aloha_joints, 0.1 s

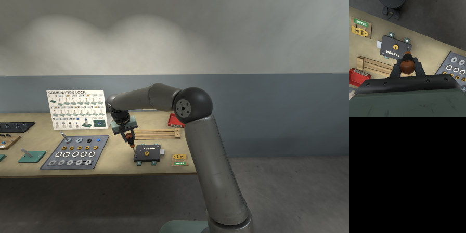R joints -18 41 40 82 -27 69 36, 461 394 213, -3 -3 -100, -44 90 -2, 31. Torso joints 530. Camera 16 150 750, 76 1 -65, 1 -100 0
[-0.318, 0.714, 0.692, 1.436, -0.464, 1.205, 0.621, 0.28, 0.530]

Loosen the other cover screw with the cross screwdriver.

[-0.263, 0.759, 0.800, 1.445, -0.561, 1.220, 0.156, 0.21, 0.529]
